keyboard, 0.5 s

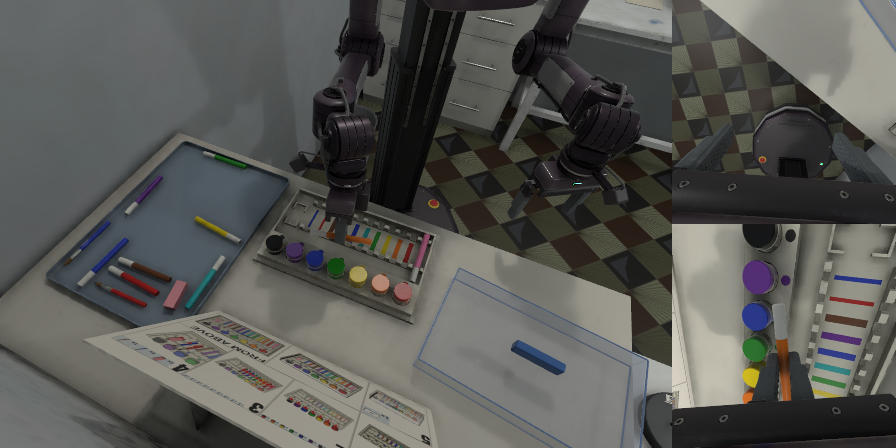R 23 590 391, -3 97 -25, 19 25 95, 11. L 432 572 446, 0 100 0, -99 0 -14, 110. Base. Camera 670, 2 82 58, 100 -2 0

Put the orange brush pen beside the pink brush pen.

R> d87 f8 w3 i9 q53 j7 x11
